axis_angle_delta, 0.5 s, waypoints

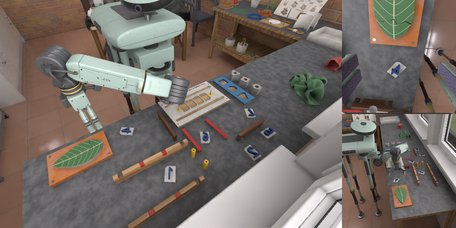R 388 -398 171, 0 -1 -100, -100 -7 0, 120. Base. Camera 892 -334 638, -57 34 -75, 54 84 -2

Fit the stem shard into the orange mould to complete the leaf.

position: 0.0 0.2 0.3; rotation: 0.91 0.42 -0.04 0.3
base: 0.0 0.0 0.0
